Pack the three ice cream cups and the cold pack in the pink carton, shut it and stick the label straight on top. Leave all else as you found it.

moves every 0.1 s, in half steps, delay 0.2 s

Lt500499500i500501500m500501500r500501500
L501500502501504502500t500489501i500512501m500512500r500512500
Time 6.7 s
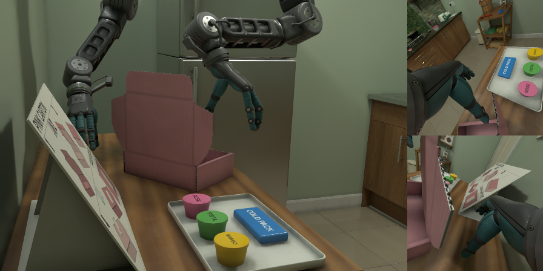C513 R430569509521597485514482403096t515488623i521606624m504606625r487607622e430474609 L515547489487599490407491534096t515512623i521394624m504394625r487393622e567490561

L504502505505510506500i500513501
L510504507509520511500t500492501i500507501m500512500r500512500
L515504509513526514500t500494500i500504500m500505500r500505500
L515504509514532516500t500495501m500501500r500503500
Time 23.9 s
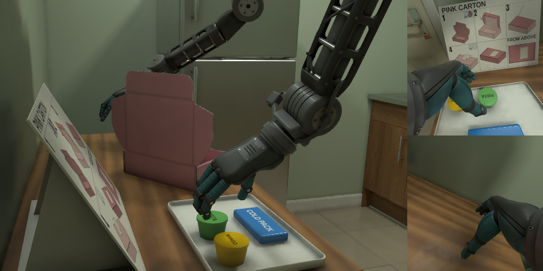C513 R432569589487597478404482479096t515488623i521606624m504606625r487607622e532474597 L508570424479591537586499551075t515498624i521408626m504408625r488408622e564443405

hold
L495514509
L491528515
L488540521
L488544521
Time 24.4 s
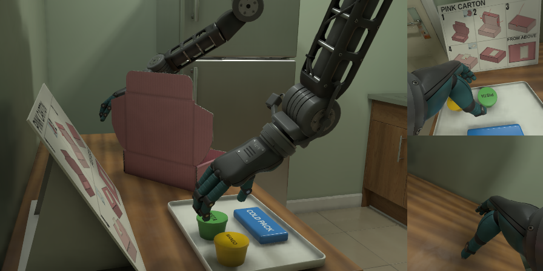C513 R432569589487597478404482479096t515488623i521606624m504606625r487607622e532474597 L508572425479591536586500552075t515498624i521408626m504408625r488408622e565444405

L487542519
L490538516t500493500i500505500m500506500r500506500
L491534513t500487500i500511500m500512500r500512500
L494530511t500487500m500512500r500512500
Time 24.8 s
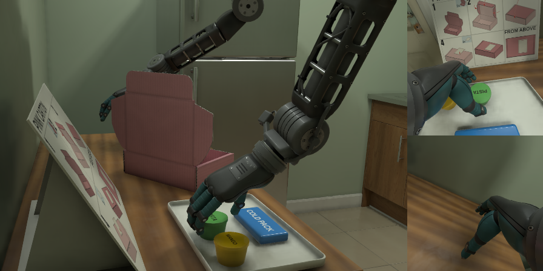C513 R432569589487597479404482479096t515488623i521606624m504606625r487607622e532474597 L505580429478590537586500552074t515498624i521408626m504408625r488408622e565453411

L497518508t500488500i500511500m500512500r500512500
Lt500499500i500500499m501500500r500504500
Lt500493500i500504500m500501500r500504500
Lt501485498i500507499m500503499r500501500
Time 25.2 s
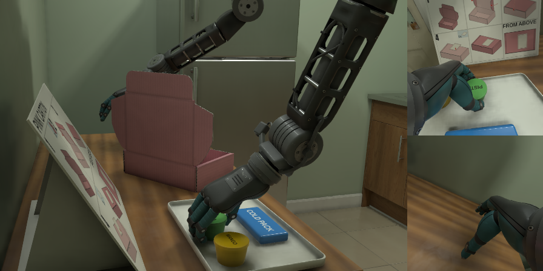C513 R432569589487597479404482479096t515488623i521606624m504606625r487607622e532474597 L504585431478591537586500552048t515484624i521421626m504422625r488423622e565459414

Lt501479496i500512499m500507499r500502500
Li500512498
L500496500t501480496i499514498m500509499r500503500
L500478500i499515498r500503500
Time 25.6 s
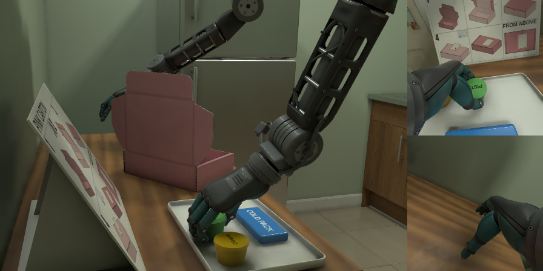C513 R432569589487597478404482479096t515488623i521606624m504606625r487607622e532474597 L504585431478591536586500552045t515481624i521421625m504421625r488425622e565459414

L500456500i499514498m500509498
L505438506
L512430521e510440469
L524436546500498500500e509448476
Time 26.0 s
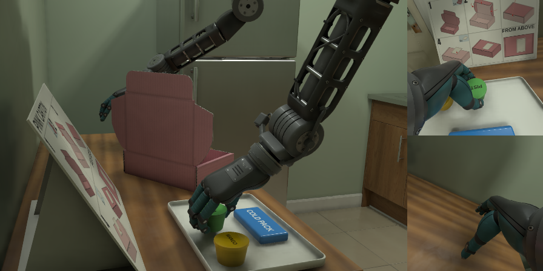C513 R432569589487597478404482479096t515488623i521606624m504606625r487607622e532474597 L504579431479591536586500552045t515481624i521421625m503422625r488428622e566455413

L534446570500494500500
L543460588500492500500
L548468595501492502500
L548472595501494502500
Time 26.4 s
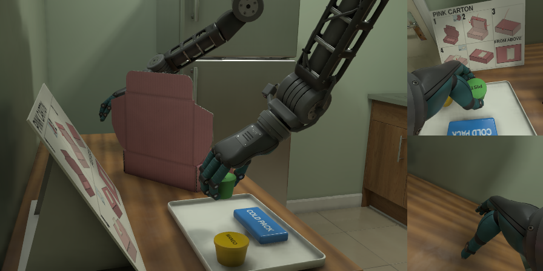C513 R432569589487597478404482479096t515488623i521606624m504606625r487607622e532474597 L510567442478591536584499554045t515481624i521421625m503422625r488428622e568445408

L549472596500494500500
L545474598500492500500
L543476599500492500500e528518538
L540480601500492500500e523526540
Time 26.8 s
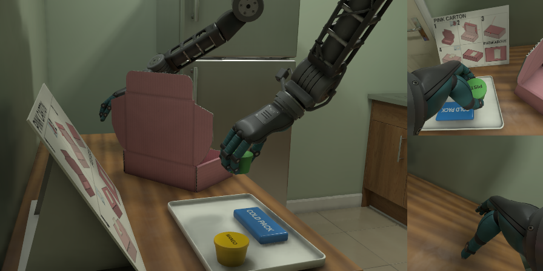C513 R432569589487597478404482479096t515488623i521606624m504606625r487607622e532474597 L520561461476591534582500558045t515481624i521421625m503422625r488428622e574444413

L533484601501492502500
L527492606503492501500
L519500608502494499500
L495512604500494500500
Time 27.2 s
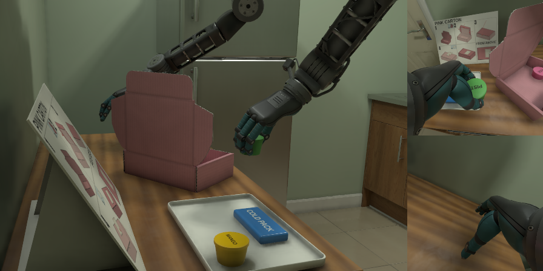C513 R432569589487597478404482479096t515488623i521606624m504606625r487607622e532474597 L527557482473591533578500563045t515481624i521421625m503422625r488428622e580449422

L473522598500494500500
L448524588500492500500
L429520575502492499500
L415516564502492499500e483554572
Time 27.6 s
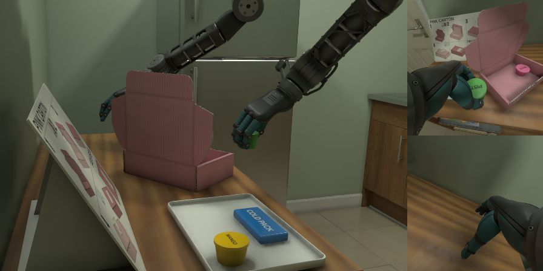C513 R432569589487597479404482479096t515488623i521606624m504606625r487607622e532474597 L525560503472591531575500566045t515481624i521422625m503422625r488428622e586458439

L407512556500492500500e475552569
L404508551500492500500e470550569
L402504545500492500500
L400504542500494500500
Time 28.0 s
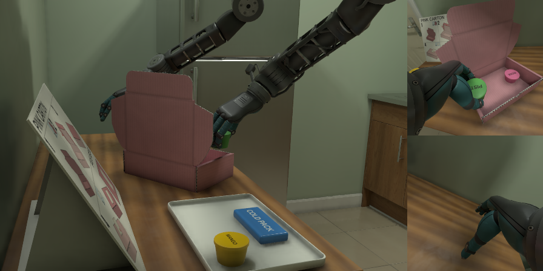C513 R432568589487597479404482479096t515488623i521606624m504606625r487607622e532474597 L508563515470591530571500571045t515481624i521422625m503422625r488428622e583469455

L404502540500494500500e464536574
L420502532500494500500e469526563
L445502523
L472500511500498500500
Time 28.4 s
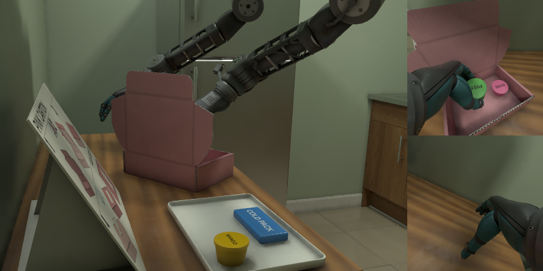C513 R432569589487597479404482479096t515488623i521606624m504606625r487607622e532474597 L488564524469591528567500574045t515481624i521422625m503422625r488428622e576478469

L490500502
Lt500480495m501508498
hold
L500502500
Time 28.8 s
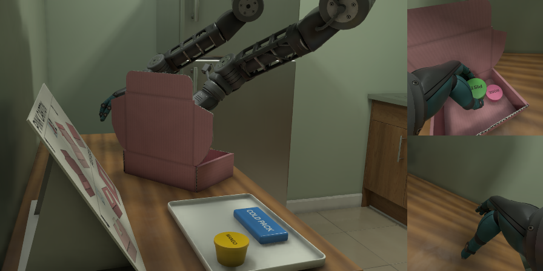C513 R432569589487597478404482479096t515488623i521606624m504606625r487607622e532474597 L482565526468591528566500575045t515481624i521422625m503422625r488428622e573480475

L499520498
L497542495
L497562493
L497568493
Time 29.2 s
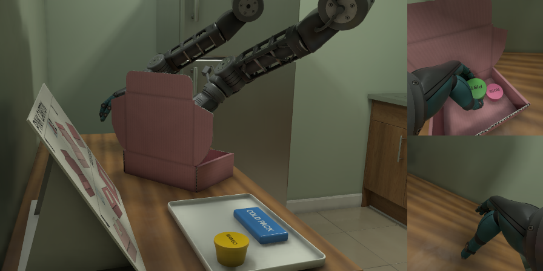C513 R432569589487597478404482479096t515488623i521606624m504606625r487607622e532474597 L482567526468591528566500575045t515482624i521422625m504422625r488428622e572481475

L498560492
L497548495t501484497i500510499m501506499
L497540495t500495500i500503500m500502500
L498534496t500501500i500499500m500499500r500499500
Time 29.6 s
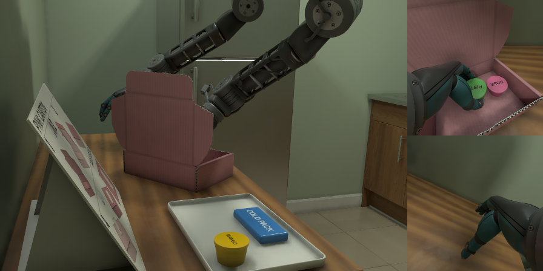C513 R432569589487597479404482479096t515488623i521606624m504606625r487607622e532474597 L482580524468591528566500575045t515482624i521422625m504422625r488428622e566484476

L498520496t500503500i500497500m500497500r500496500
L500508500t500504500i500495500m500495500r500494500
Lt500516500i500485500m500485500r500484501
L500500500t500514500i500489500m500489500r500485500
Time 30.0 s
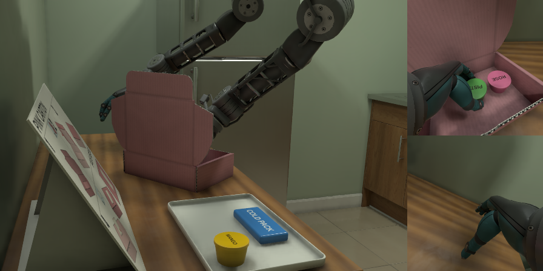C513 R432569589487597478404482479096t515488623i521606624m504606625r487607622e532474597 L481586524468591528566500575050t515484624i521419625m504420626r488426622e562487477

Lt501510500i500494500r500484500
Lr500487499
Lr500493499
Lr500499500
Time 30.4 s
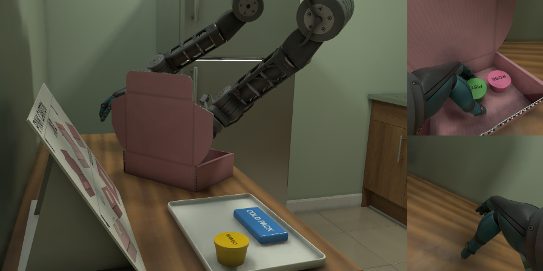C513 R432569589487597478404482479096t515488623i521606624m504606625r487607622e532474597 L481586524468591528566500575075t515498624i521408626m504408626r488409622e562487477

L500494500r500503500
L502474504r500504500
L506450504
L513428505e542476487
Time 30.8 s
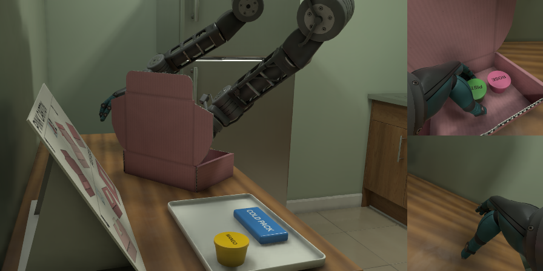C513 R432569589487597478404482479096t515488623i521606624m504606625r487607622e532474597 L481585524468591528566500575075t515498624i521409626m504408626r488406621e562487477

L523422498e549470477
L550436484500502500500e555464461
L578458464500504500500e558456445
L596478451497506499500e552454432
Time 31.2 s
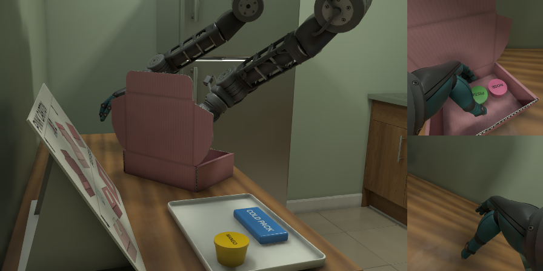C513 R432569589487597478404482479096t515488623i521606624m504606625r487607622e532474597 L485571524468591528566500575075t515498624i521409626m504408626r488408621e570482475

L599488448498508501500
L598492446500508500500
L595492439500508500500
L586494428499506498500
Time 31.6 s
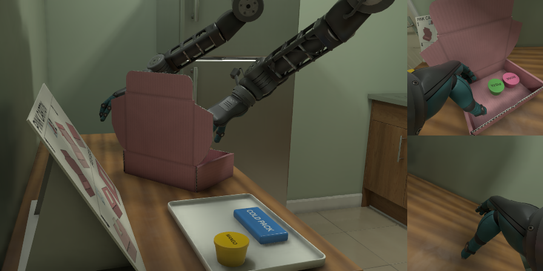C513 R432569589487597478404482479096t515488623i521606624m504606625r487607622e532474597 L504566514470591529570500572075t515498624i521409626m504408626r488408621e581473462

L572496416497506499500
L556498406497508499500
L542500395498508501500
L524502390500508500500
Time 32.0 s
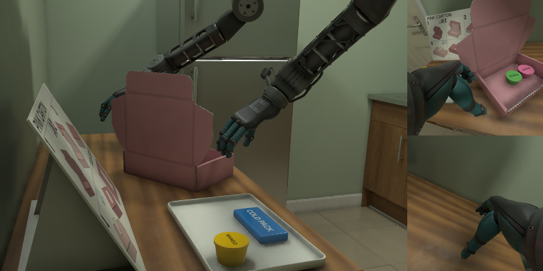C513 R432569589487597478404482479096t515488623i521606624m504606625r487607622e532474597 L520565499472591529573500568075t515498624i521409626m504408626r488408621e586462446

L510504388499508498500
L496506387499508498500
L489506386499506498500
L485508386498506501500e460468433
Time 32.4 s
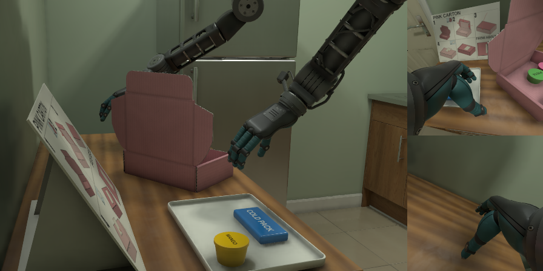C513 R432569589487597478404482479096t515488623i521606624m504606625r487607622e532474597 L525565477475592531577500564075t515498624i521409626m504408626r488408621e583453429

L486508388498506501500
L486508388497508499500
L487506387499508498500
L485506386499506498500
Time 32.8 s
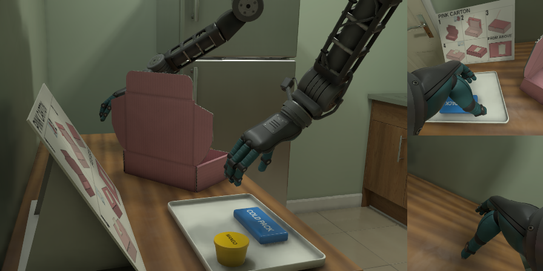C513 R432569589487597478404482479096t515488623i521606624m504606625r487607622e532474597 L522567454476592531580500560075t515498624i521409626m504408626r488408621e576447415

L486506388499506498500
L484506389497506499500
L486506388498506501500
L486508388500506500500
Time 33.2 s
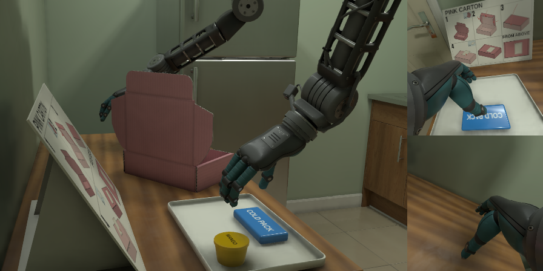C513 R432569589487597478404482479096t515488623i521606624m504606625r487607622e532474597 L519568431479592532583500556075t515498624i521409626m504408626r488408621e568441407

L486508394499506498500
L488506413499506498500
L492504440
L497502470
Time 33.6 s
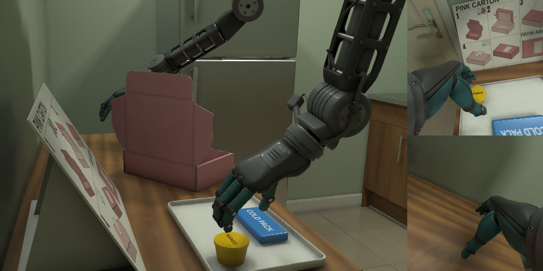C513 R432569589487597478404482479096t515488623i521606624m504606625r487607622e532474597 L516569409480593532585500552075t515498624i521409626m504408626r488408621e563439402

hold
hold
L498504501
L493522503
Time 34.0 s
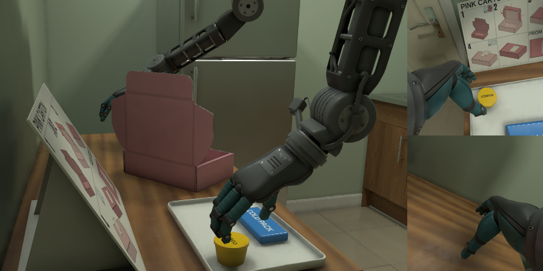C513 R432569589487597478404482479096t515488623i521606624m504606625r487607622e532474597 L516570403481593533586500551075t515498624i521409626m504408626r488408621e562439402

L489542509
L485554516
L485556516t500494500i500504500m500506500r500507500
L487550515t500488500i500510500m500512500r500513500
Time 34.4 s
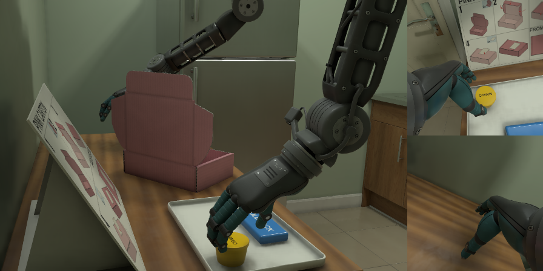C513 R432569589487597478404482479096t515488623i521606624m504606625r487607622e532474597 L514575404481593533586500551075t515498624i521409626m504408626r488408621e562443404

L491542513i500510500m500512500r500513500
L495526509t500502500i500510500m500512500r500512500
Lm500505500r500505500
Li500505500m500505500r500504500
